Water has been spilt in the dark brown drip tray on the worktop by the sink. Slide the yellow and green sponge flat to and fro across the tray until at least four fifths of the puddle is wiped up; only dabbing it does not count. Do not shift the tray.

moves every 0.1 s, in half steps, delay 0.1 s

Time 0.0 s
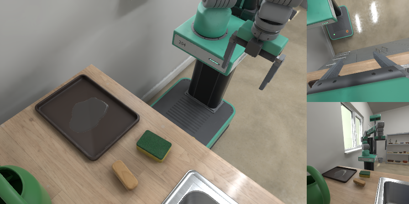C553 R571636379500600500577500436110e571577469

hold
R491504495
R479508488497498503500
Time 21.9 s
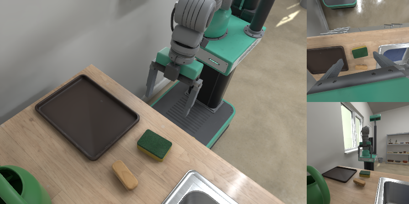C553 R517649360486597478585500447109e560573461

done
